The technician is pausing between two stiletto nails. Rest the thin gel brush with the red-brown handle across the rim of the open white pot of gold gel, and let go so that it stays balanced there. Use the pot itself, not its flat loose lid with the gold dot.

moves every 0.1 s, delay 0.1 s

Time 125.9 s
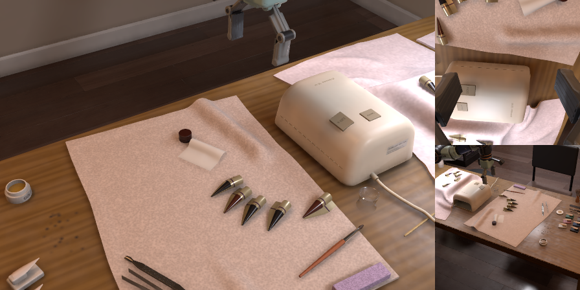C539 R514605438497600495439503579096e567572492

hold
R500503500
R500510500e500509500
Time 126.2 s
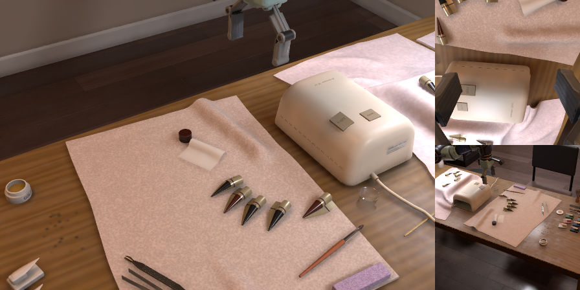C539 R514605438497600495439503579096e567572493

R500518500e500518500
R500523500e500523500
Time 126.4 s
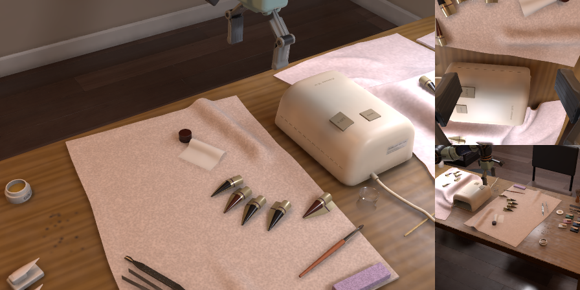C539 R514609438497600495439503579096e567575493

R500523500e500522500
R500520500e500521500
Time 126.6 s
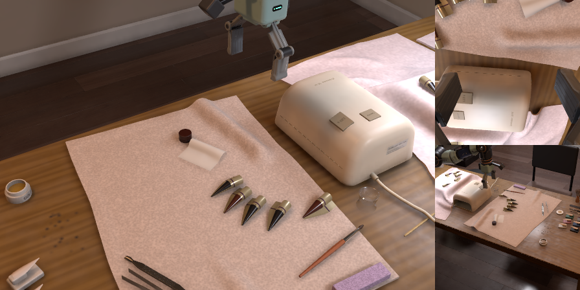C539 R514614438497600495439503579096e567580493

R500513500e499517499
hold
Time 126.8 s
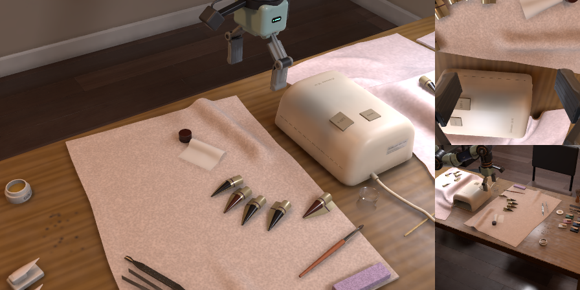C539 R514618438497600495439503579096e567584492

hold
hold
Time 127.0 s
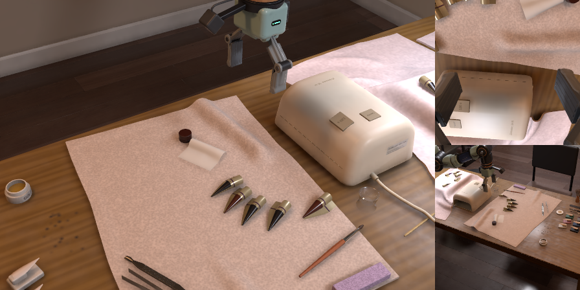C539 R514617438497600494439503579096e567584492

hold
hold
R506502492497500503500
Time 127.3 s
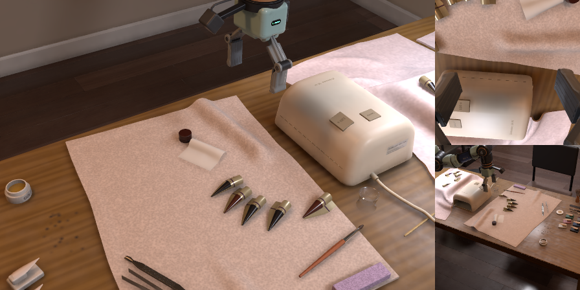C539 R514618438497600495439503579096e567584492

R513505482495499507460
R522508471492499510460
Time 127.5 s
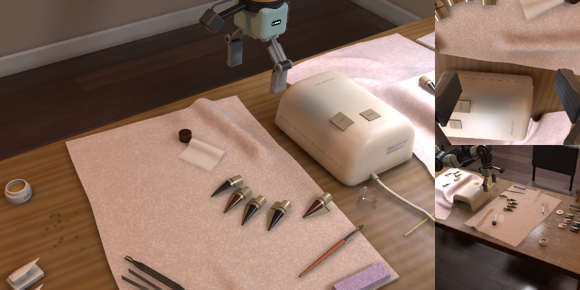C539 R515618436494600492439503579096e570585493

R525510464490499513460
R529511461488499514460
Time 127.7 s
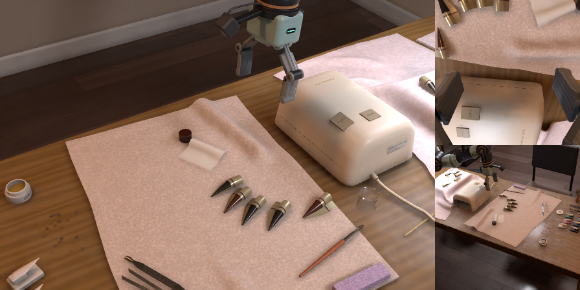C539 R520620429487598486438503578083e575587494

R530513460487498515460
R530514460487498516460
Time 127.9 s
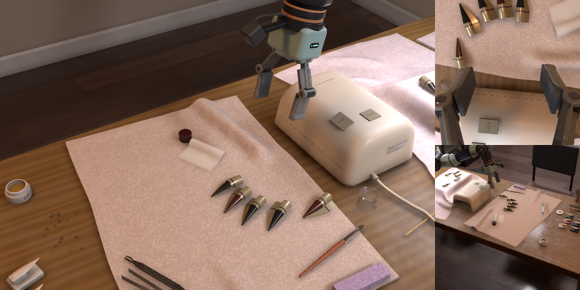C539 R528623419474594476437502577048e580588497

R530515460487499516470
R529516461487499515500
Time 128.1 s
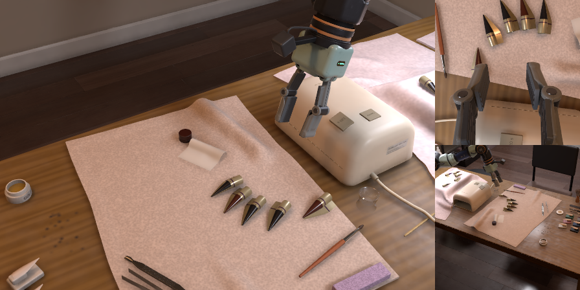C539 R533625413467589470436502577026e584589498

R529519460487498516500
R527522462488498516500
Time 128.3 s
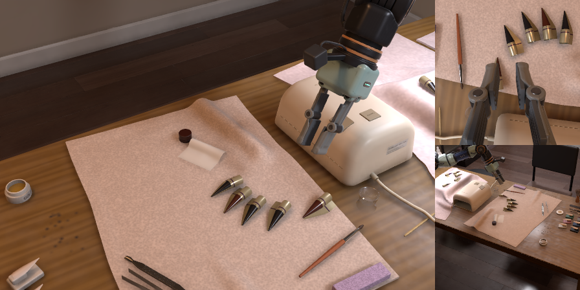C539 R539629405458582462436502576018e587590499

R525525464488499515500
R519526470489499513500
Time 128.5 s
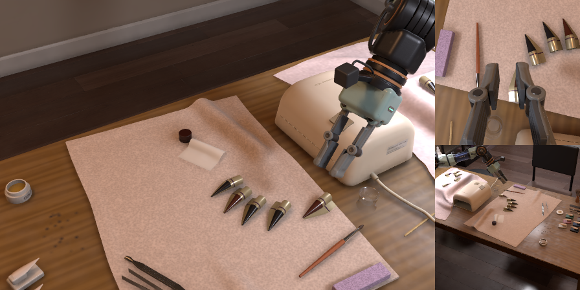C539 R544634397449574456435500576018e589589497

R513527476492498510500
R507524486496498505500
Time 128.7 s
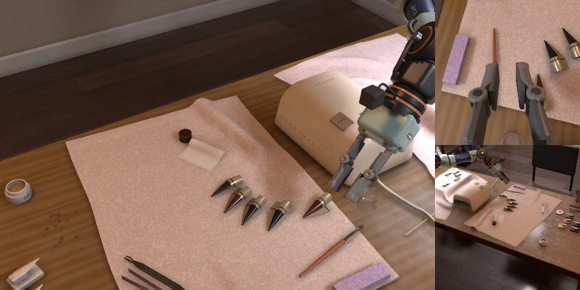C539 R548640391443565451434500576018e590588493

R502518492
R500511497499500500500
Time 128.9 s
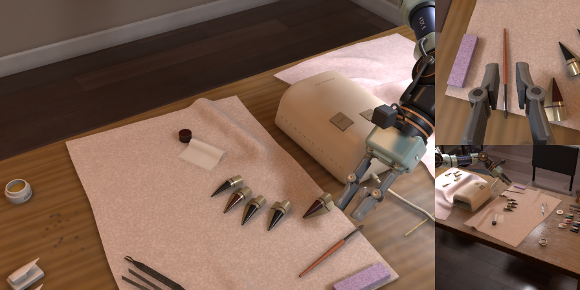C539 R549644388441563449434499575018e590588491

hold
hold
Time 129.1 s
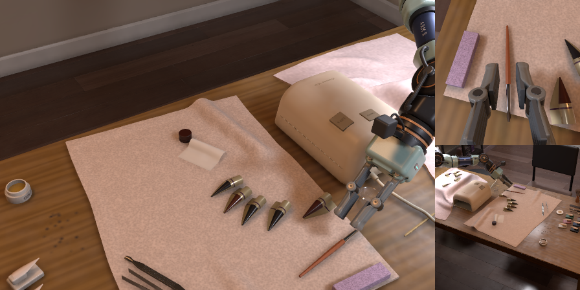C539 R549646387441562448434500575018e590588490

hold
R498506499
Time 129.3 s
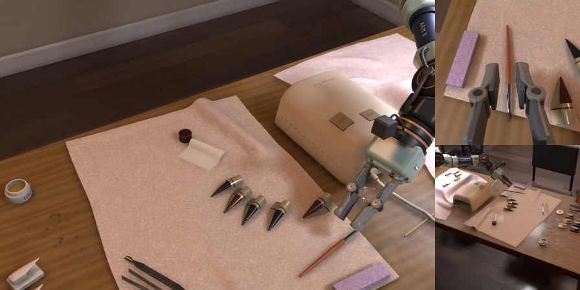C539 R549646388441562448434500575018e590588491

R496513497
R496517497
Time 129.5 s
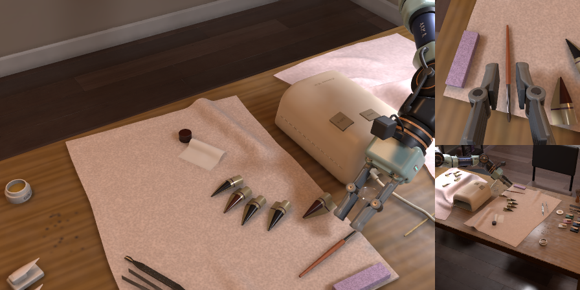C539 R548648387441562448434500575018e590587489

R498517498500501500500
R500515499
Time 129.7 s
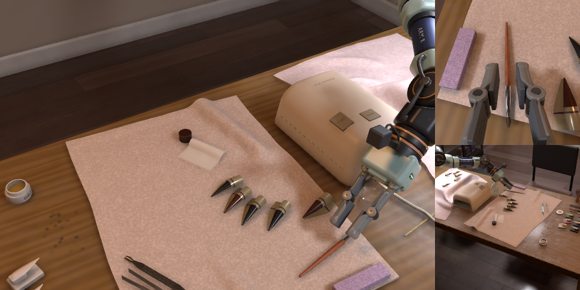C539 R548651387441562449434500575018e590586486

R500510498
R500507500
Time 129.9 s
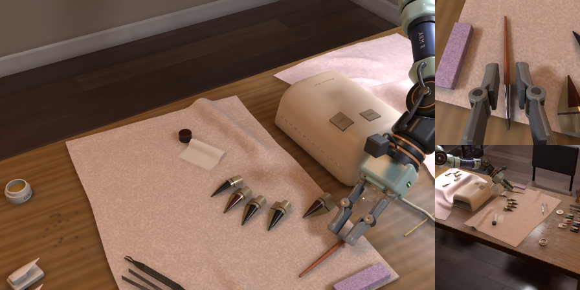C539 R548654386441562449435500576018e589585485

R500504501
R500502500
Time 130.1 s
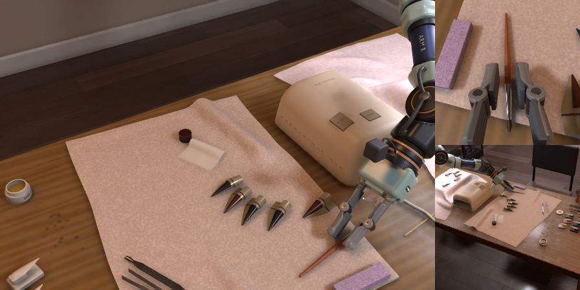C539 R547656386441562449435500576018e589585484

hold
hold
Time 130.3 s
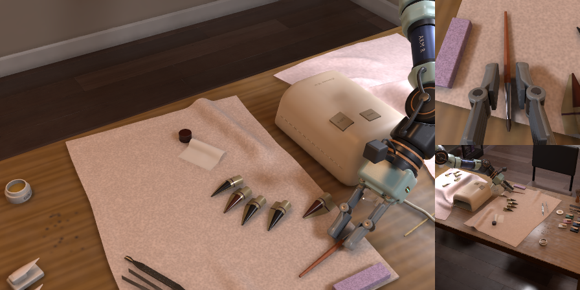C539 R547656386441562449435500576018e589585484

hold
R500500500500500500491
R500500500500500500491
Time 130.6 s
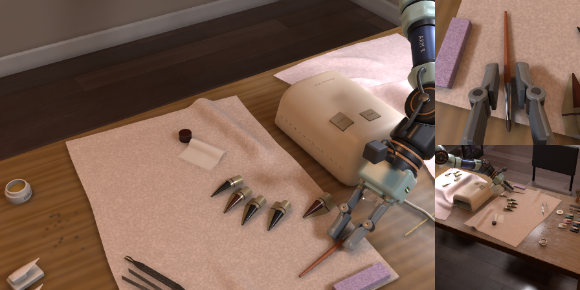C539 R547656386441562449435500576018e589585484

R500500500500500500491
R500500500500500500494
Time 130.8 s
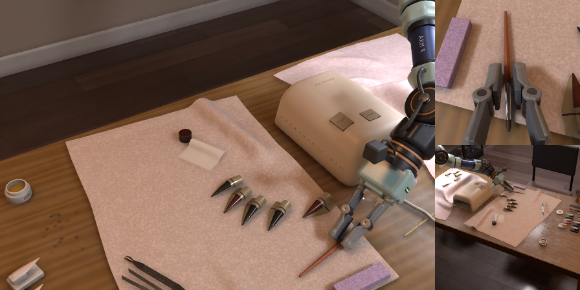C539 R547656386441562449435500576008e589585484

hold
hold
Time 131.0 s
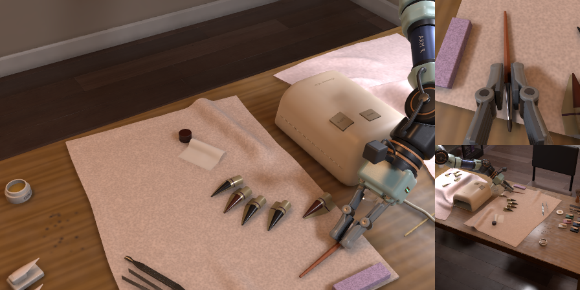C539 R547656386441562449435500576007e589585484

hold
hold
R500497500
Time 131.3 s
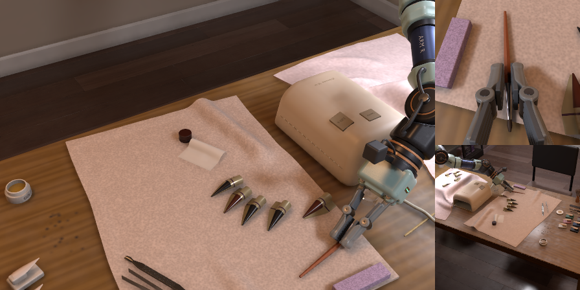C539 R547656386441562449435500576007e589585484

R500492500
R499484500
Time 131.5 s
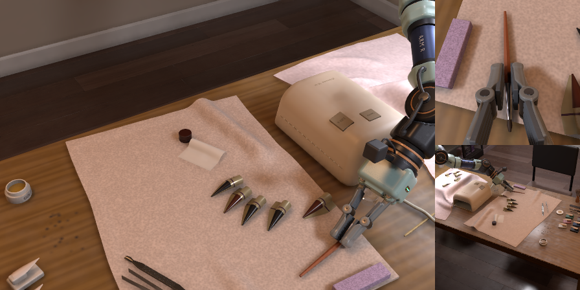C539 R547654386441562449434500576007e589586485

R497476501
R492470502
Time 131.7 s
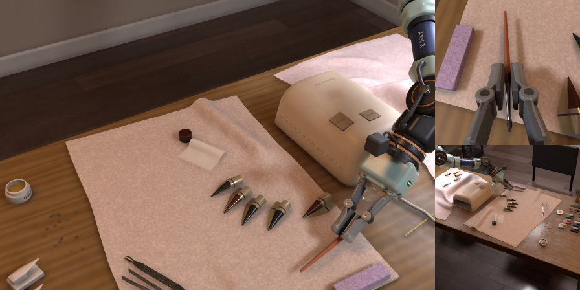C539 R547649386441563449434500576007e589587488

R486467503
R482471504
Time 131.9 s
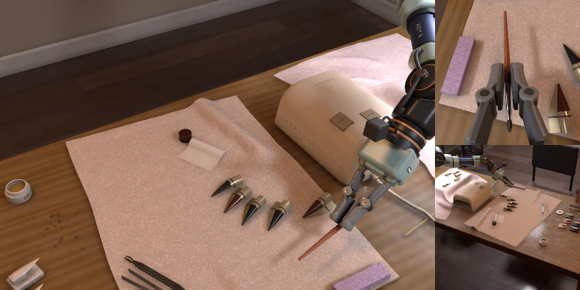C539 R544643387441563449434500575007e589587490

R481480504
R487490503
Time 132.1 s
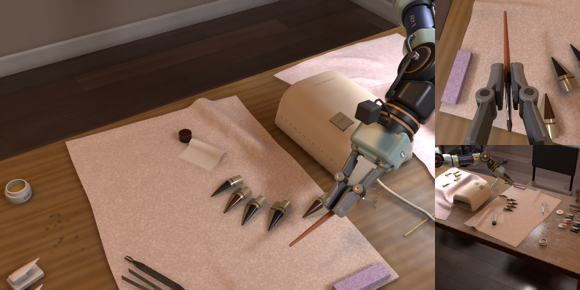C539 R541638388441563449434500575007e588588492

R493496501
hold
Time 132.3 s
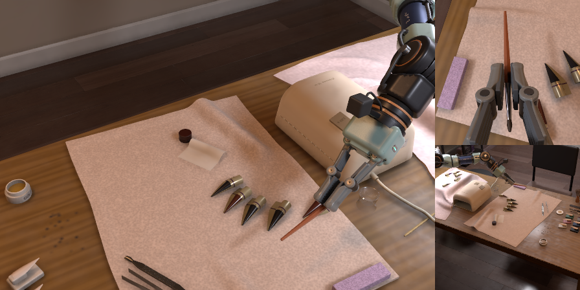C539 R539637388441563449434500575007e588588492

R500500500
hold
B503499497
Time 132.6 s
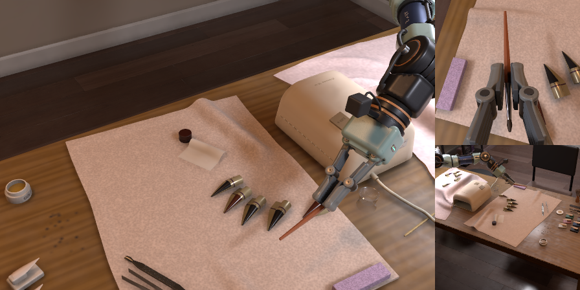C539 R539637388441562449434500576007e588588492

B511497489
B524493477
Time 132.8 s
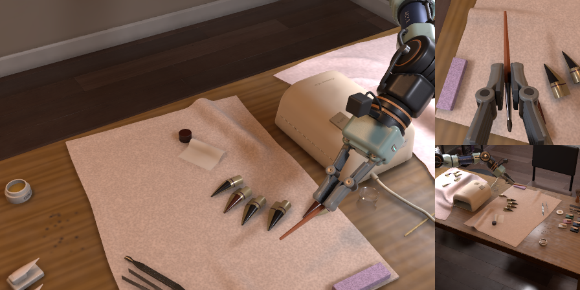C539 R538637388441562449435500576007e586588492

B536488465
B546484455
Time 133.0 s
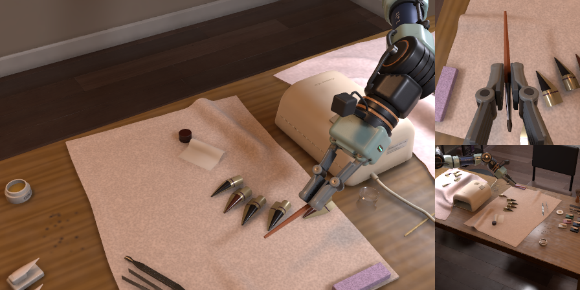C539 R527637389439562452438500578007e577588490

B554482447
B559480442
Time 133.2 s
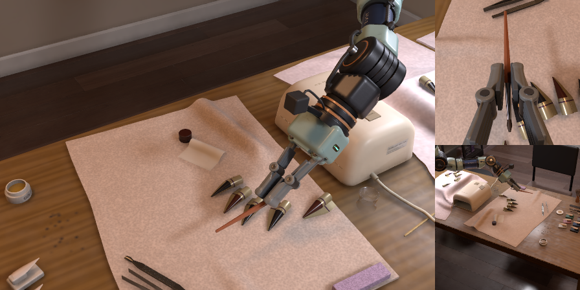C539 R508637392435562456444500583007e564588489

B563478438
B561479440
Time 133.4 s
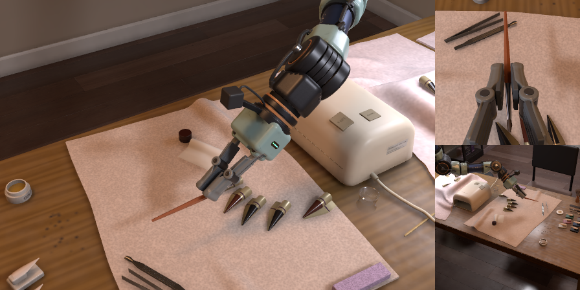C539 R483637396432562462451500587007e548588488

R501500501 B559480441
B553482447
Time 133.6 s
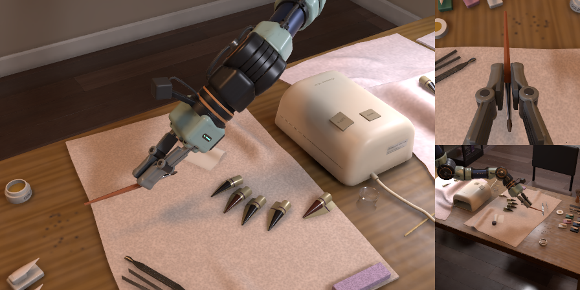C539 R460637403429562468459500591007e533588489

B544485456
B534489467
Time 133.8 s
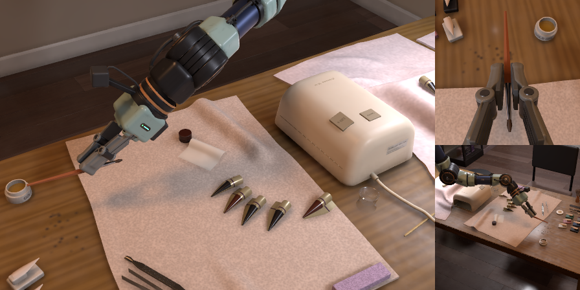C539 R440637411427562473466500594007e521588491

B522493478
B510497490
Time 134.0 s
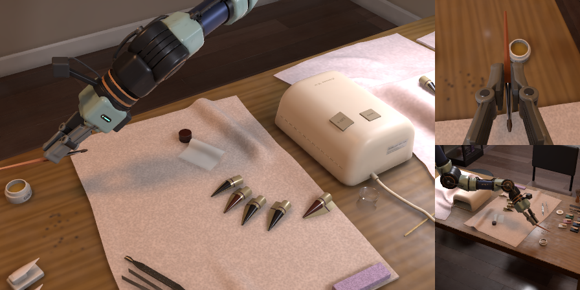C539 R428637417425562477470500595007e514588492

hold
hold
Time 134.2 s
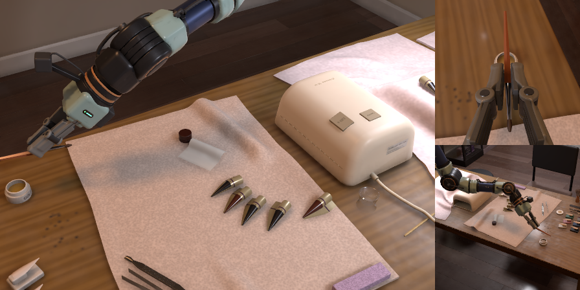C539 R426637418425563478471500596007e513588493

hold
hold
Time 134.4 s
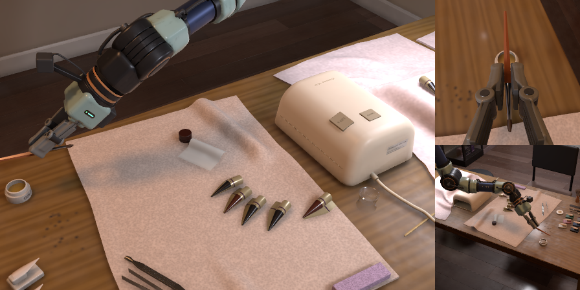C539 R427637418425562477471500596007e514588493

hold
R494505498
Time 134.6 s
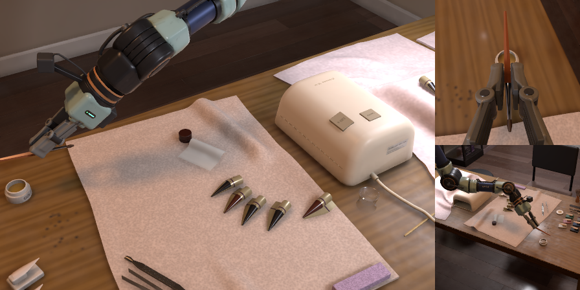C539 R427637418425562478471500596007e514588493

R488512496
R483520494
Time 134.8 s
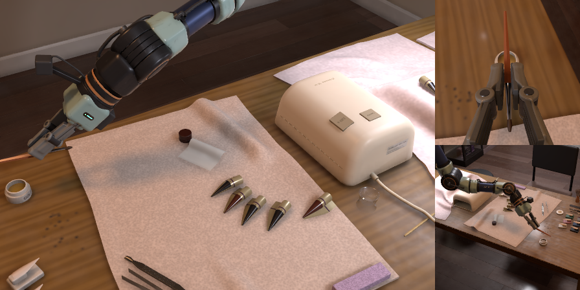C539 R424639417425562478471500596007e512587490

R485525495
R490523496
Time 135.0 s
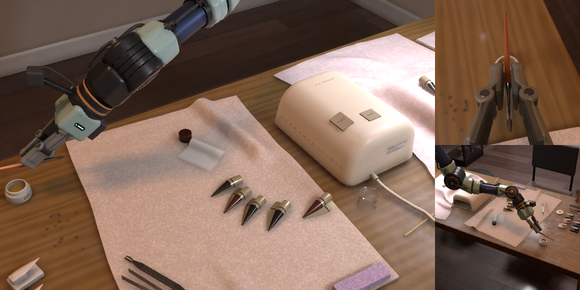C539 R421644416425562478471500596007e508585487

R495518498
R499513499
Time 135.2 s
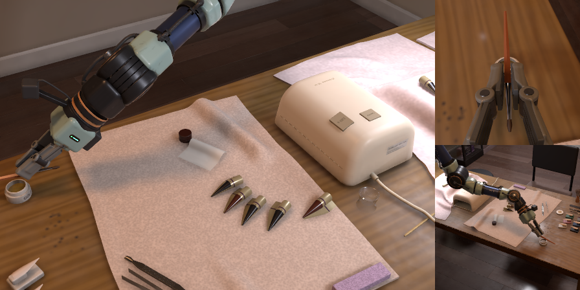C539 R419648415425562478471500596007e506584484

R500509500
R500506500
